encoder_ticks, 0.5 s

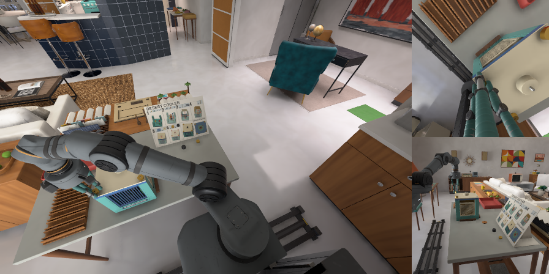R joints -17 -47 55 47 -28 92 -58, 431 487 243, 0 1 -100, 100 6 0, 25. Torso joints 822. Base. Camera 14 139 875, 62 -25 -74, -37 -93 0
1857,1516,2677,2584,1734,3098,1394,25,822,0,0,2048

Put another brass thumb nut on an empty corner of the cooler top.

1883,1484,2704,2528,1721,3138,2103,0,822,0,0,2048
